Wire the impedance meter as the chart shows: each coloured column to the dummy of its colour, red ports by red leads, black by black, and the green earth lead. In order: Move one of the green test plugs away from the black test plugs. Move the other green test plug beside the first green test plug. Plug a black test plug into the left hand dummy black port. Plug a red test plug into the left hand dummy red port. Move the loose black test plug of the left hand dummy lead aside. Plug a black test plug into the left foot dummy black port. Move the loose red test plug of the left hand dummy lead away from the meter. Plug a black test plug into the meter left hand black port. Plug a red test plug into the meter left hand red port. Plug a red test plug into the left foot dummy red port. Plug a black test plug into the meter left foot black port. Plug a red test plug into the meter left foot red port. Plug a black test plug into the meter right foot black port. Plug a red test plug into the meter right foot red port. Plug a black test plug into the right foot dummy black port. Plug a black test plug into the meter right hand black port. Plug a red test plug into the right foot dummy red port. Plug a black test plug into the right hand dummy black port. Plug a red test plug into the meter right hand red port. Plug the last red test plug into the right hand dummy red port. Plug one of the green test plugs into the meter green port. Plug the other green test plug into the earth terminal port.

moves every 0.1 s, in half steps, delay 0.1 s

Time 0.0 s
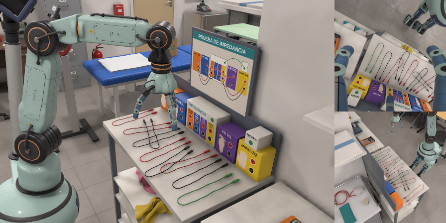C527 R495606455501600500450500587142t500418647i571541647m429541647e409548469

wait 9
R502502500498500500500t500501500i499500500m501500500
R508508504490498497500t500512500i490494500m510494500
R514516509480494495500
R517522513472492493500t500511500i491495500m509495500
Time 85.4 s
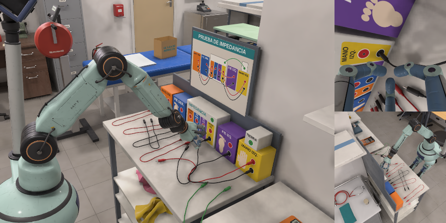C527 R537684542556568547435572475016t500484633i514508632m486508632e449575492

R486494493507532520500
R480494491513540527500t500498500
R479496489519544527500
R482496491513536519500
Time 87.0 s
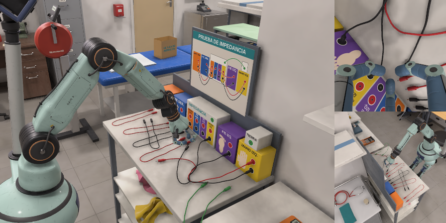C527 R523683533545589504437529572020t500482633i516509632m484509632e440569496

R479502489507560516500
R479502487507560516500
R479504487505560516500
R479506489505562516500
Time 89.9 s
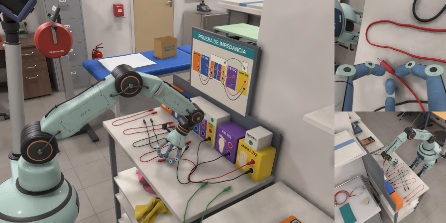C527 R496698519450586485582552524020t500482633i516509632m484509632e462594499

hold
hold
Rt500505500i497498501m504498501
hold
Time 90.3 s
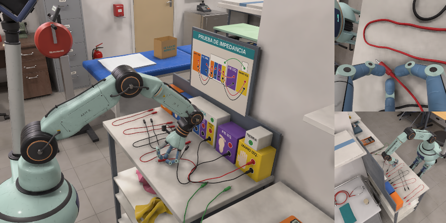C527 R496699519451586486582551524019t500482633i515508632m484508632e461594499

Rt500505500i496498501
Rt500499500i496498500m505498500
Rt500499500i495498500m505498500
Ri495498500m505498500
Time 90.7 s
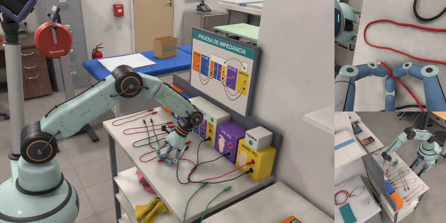C527 R495699519451586485582552524010t500484632i510506633m490506633e462594499

Ri495498500m501500500
Ri499500499m501499499
Rt500503499i497498497m504498497
Rt500504498i496498496m506497496
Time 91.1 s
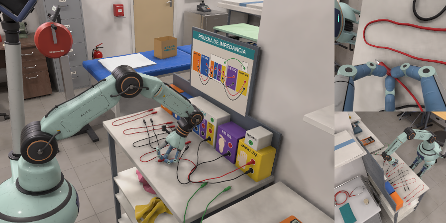C527 R496699519451586485582552524009t500484632i509505633m490505633e462594499

hold
R500496500
R500486500t500501500
R500470500i495498496
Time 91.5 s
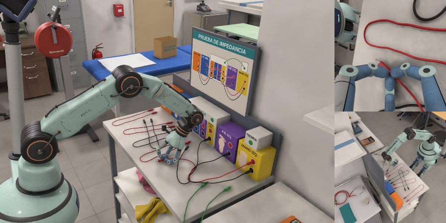C527 R496698519451586485582552524006t500487631i509504632m491504633e461594499

R500460500t500501500i495498497
R500472500
R500490500
hold
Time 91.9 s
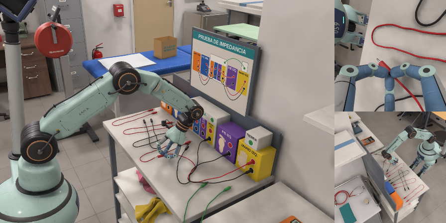C527 R496692519451586485582551524005t500487631i509504633m491504633e460591498

hold
R508492504502520492500
R518484509507538486500
R521480511509550484500
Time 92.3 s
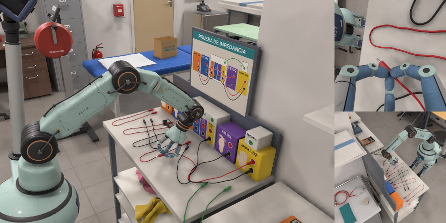C527 R497690520454588494587547513005t500487631i509504633m491504633e459588496

R523480511509558484500
R527478513509564486500
R527478513509566488500t500501500i494498497m506498497
R527480513508566490500t500502499i493498496m507498496
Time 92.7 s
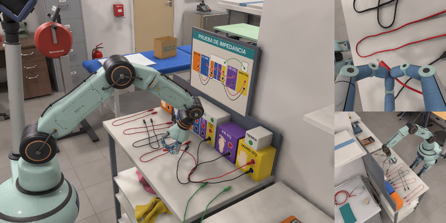C527 R504686523466592518589538474005t500487631i509503633m491504633e455580489

R527482515508566492500
R527482515510566497500m507497495
R527484515510566499500
R527484515510566501500
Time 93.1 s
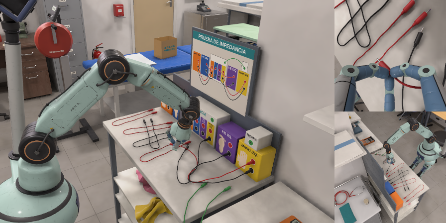C527 R510682527482591537567539437004t500488630i509503633m491503633e452575485

R527486515510568503500i493498496
R527486515512566503500
R529488517512566505500
R529490517514566507500
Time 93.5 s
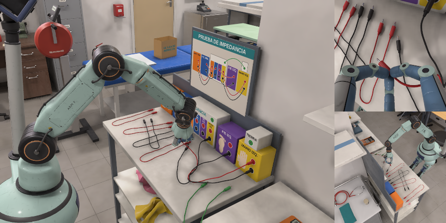C527 R517679531502587548528546416004t500489630i509503633m491503633e448571484

R529492517514566509500
R529492517514566509500
R529492519516566509500
R529494519517566511500
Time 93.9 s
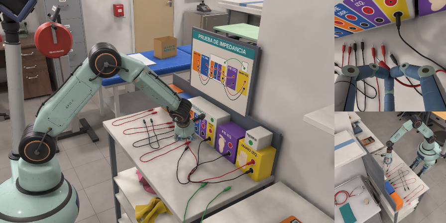C527 R524677535521583552482556419004t500489630i509503633m491503633e446569485

R529496517517562511500
R531496518517562511500
R531498518517562511500t500501500
R531502520517556511500
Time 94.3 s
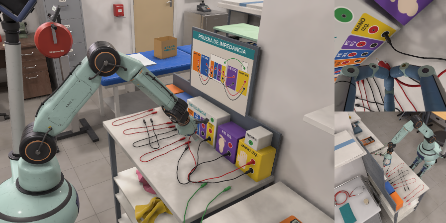C527 R531676539538579549443561445004t500489630i509503633m491503633e445569487

R531506520516546509500
R533508522510532506500
R533508520506518502500i494498496m507498496
R519508513504508500500t500500501i495499497m506499497
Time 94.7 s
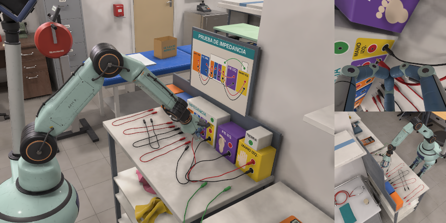C527 R538678543546577544428561467004t500489630i509503633m491503633e448573491

R506502504
hold
Ri494498496
R502500500
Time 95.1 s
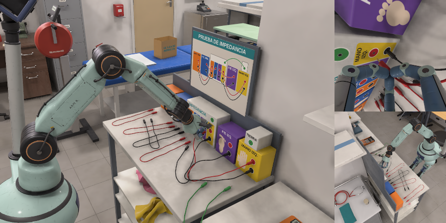C527 R539678543546577545428562468004t500489631i509503633m491503633e448573491

R506500502500502498500
R512500503500504496500
R514500505500504496500
R514502505
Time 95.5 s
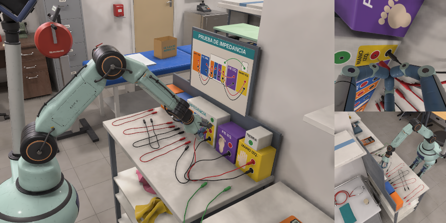C527 R541678544549576544429563470004t500489631i509503633m491503633e449574491

R512504507500502498500
R507506510
R506502508
R508500504
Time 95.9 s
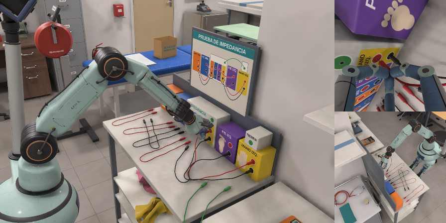C527 R543679546550575543429564470004t500489630i509503633m491503634e450576492

R506498500
Rt500501500m507498495
Ri493497495m508497495
Ri492497495
